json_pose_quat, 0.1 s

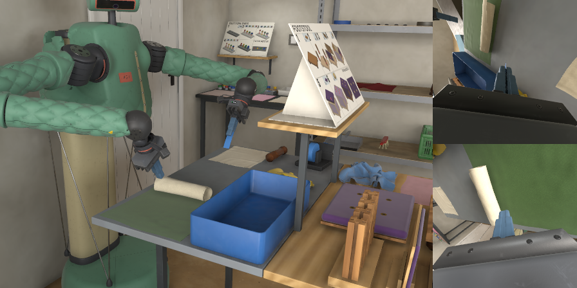R 574 -401 910, 1 49 -87, -2 -87 -49, 0. L 636 -21 966, 0 -65 -76, 0 76 -65, 2. Base. Camera 1310 -1423 1385, -44 85 -28, 88 47 2
{"right": {"position": [0.574, -0.401, 0.910], "rotation": [0.253, -0.967, 0.013, -0.004], "gripper": 0.000}, "left": {"position": [0.636, -0.021, 0.966], "rotation": [0.001, -0.002, -0.938, 0.347], "gripper": 0.002}, "base": [0.000, 0.000, 0.000]}

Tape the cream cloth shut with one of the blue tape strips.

{"right": {"position": [0.574, -0.388, 0.911], "rotation": [0.244, -0.970, 0.013, -0.004]}, "left": {"position": [0.616, -0.063, 0.954], "rotation": [0.002, -0.002, -0.922, 0.388], "gripper": 0.003}}
